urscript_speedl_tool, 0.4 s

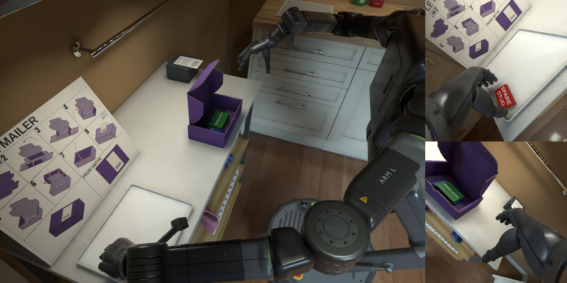R 178 581 1000, -5 100 0, -99 -5 10, 96, tips 15 -9 124, 21 102 125, 4 103 126, -13 103 121, -27 101 104. L -173 678 262, 0 100 0, 81 0 -59, 72, tips 15 -4 125, 21 -90 126, 4 -90 125, -12 -91 122, -28 -93 108. Base. Camera 1539, 1 70 71, 100 -2 0

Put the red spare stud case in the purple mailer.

speedl(in_tool([0.000, 0.000, 0.000, 0.00, 0.00, 0.00]), a=5) # right
rq_move(1) # right
set_thumb([0.000, 0.000, 0.000]) # right
set_index([0.000, 0.000, 0.000]) # right
set_middle([0.000, 0.000, 0.000]) # right
set_ring([0.000, 0.000, 0.000]) # right
set_little([0.000, 0.000, 0.000]) # right
speedl(in_tool([-0.001, 0.000, 0.043, 0.00, 0.00, 0.00]), a=5) # left
rq_move(64) # left
set_thumb([0.000, 0.000, 0.000]) # left
set_index([0.000, 0.000, 0.000]) # left
set_middle([0.000, 0.000, 0.000]) # left
set_ring([0.000, 0.000, 0.000]) # left
set_little([0.003, 0.002, 0.001]) # left
set_base([0.000, 0.000, 0.000])
